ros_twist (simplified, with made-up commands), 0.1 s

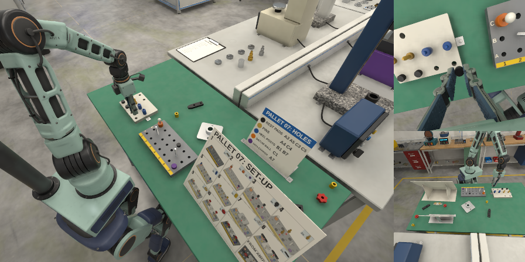R 394 125 955, 1 0 -100, -41 -91 -1, 19. Base. Camera -94 -503 1655, 56 31 -77, 47 -88 -2

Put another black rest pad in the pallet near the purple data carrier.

twist: {linear: {x: -0.092, y: -0.209, z: 0.023}, angular: {x: 0.00, y: 0.00, z: 0.00}}
gripper: {position: 0.000}
cmd_vel: {linear: {x: 0.000, y: 0.000}, angular: {z: 0.00}}
